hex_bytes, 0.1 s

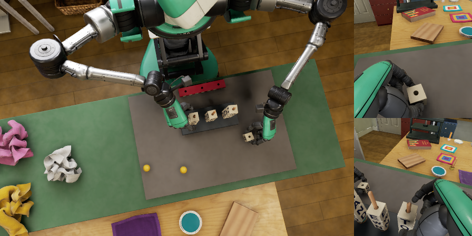R 57 896 125, 51 86 8, 16 -1 -99, 37, tips 15 11 124, 15 82 126, 7 43 70, -10 40 61, -22 40 56. L 305 1027 64, -48 86 -19, -37 0 93, 15, tips 15 -25 124, 16 -67 125, 7 -45 63, -10 -42 56, -22 -41 51. Base. Camera 1865, 0 99 14, 100 0 0

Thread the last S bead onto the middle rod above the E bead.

7DF7E276680080080099980080080080080080080080181580080080080080080086580875781D8007CDFF6800800800800800800800800800800800800800800800800800800
